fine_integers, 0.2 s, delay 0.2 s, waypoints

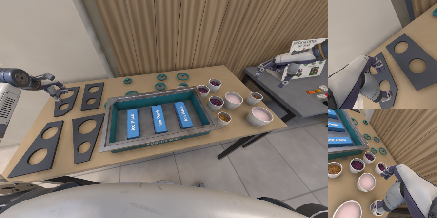R 560 -439 237, 0 0 -100, 71 71 0, 80, tips 15 -1 125, 24 95 126, 7 94 125, -10 40 66, -22 39 60. L 531 604 99, -1 0 -100, -95 -32 1, 62, tips 15 -8 124, 24 -85 125, 7 -85 125, -10 -40 66, -21 -39 59. Base. Camera 125 5 535, 62 4 -78, 6 -100 0
56012,-43927,23710,12006,28984,-11,7968,1463,-52,12452,2350,9453,12553,668,9378,12543,-972,4039,6573,-2162,3947,5952,53108,60351,9850,25430,-18310,-57,6163,1497,-849,12442,2380,-8486,12536,675,-8537,12537,-963,-4030,6646,-2091,-3931,5921,0,0,0

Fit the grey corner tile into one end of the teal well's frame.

56039,-43917,23720,11913,29018,-70,7916,1472,-18,12456,2329,9447,12544,664,9352,12547,-950,4029,6495,-2120,3945,5889,56725,66989,4797,26064,-17578,24,6195,1458,-777,12440,2395,-8457,12537,679,-8519,12534,-985,-4030,6639,-2113,-3887,6000,5,-9,-1
